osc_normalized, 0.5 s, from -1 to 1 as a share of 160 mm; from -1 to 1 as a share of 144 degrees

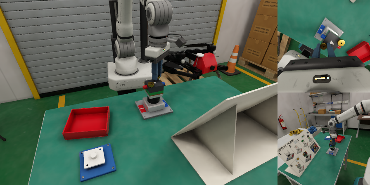R 511 84 144, 1 0 -100, 74 -68 1, 22. Camera 1066 -76 445, -82 13 -55, 17 99 -3

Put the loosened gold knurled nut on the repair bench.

[-0.001, 0.002, 0.000, -0.004, -0.001, 0.415, 0.70]
